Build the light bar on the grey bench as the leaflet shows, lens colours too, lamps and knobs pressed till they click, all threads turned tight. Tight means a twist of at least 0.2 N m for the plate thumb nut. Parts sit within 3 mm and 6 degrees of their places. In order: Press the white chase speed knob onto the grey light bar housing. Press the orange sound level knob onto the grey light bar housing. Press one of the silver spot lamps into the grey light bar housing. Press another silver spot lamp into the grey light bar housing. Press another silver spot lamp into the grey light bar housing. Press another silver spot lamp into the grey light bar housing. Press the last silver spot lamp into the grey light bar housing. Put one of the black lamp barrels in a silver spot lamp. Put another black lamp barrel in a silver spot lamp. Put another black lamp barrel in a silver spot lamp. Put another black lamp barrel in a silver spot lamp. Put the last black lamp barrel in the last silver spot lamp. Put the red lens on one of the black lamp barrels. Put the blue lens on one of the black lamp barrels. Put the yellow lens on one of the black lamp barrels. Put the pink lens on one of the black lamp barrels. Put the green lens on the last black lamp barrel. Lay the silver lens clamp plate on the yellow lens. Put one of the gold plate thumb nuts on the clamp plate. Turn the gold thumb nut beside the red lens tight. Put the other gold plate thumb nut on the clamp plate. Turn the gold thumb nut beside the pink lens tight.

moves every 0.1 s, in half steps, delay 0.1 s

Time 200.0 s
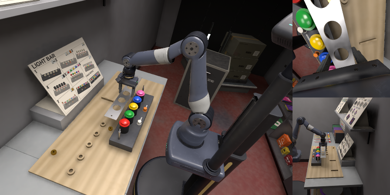C539 R496661443500600500404500528068e561557413

R524504447
R512516473
R504514491
R503502499500498500500
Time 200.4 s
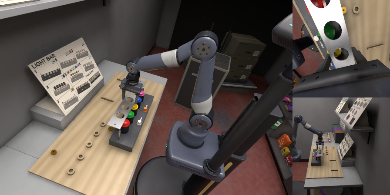C539 R502661431500600500404500528068e567554408

R502498501
hold
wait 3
R501498503
hold
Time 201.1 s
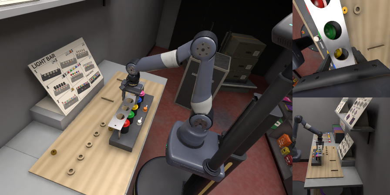C539 R502662431500600500404500527068e567554408

hold
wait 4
R512500497
R526500492500502500500
R533502490
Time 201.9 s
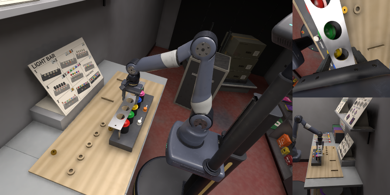C539 R503662431500600500404500527068e567554408

R532506492
R521510496
R507510499
R502512501
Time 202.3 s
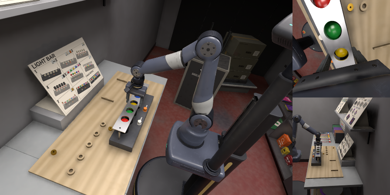C539 R508664429500600500404500528068e571553407

R500514500
R502514501
R502512501
R502506501
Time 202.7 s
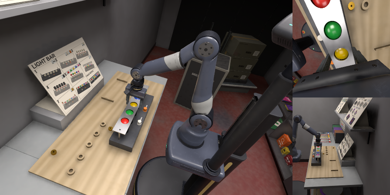C539 R508667429500600500404500528068e569554407

hold
hold
R500502500
R500504500
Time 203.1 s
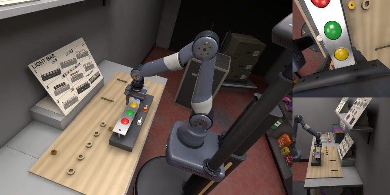C539 R508668429500600500404500528068e568554408

R502506501
R503506499
hold
hold
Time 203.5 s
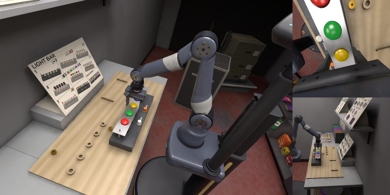C539 R508670429500600500404500528068e567554408

R502498501
hold
R502500501500500500510
hold
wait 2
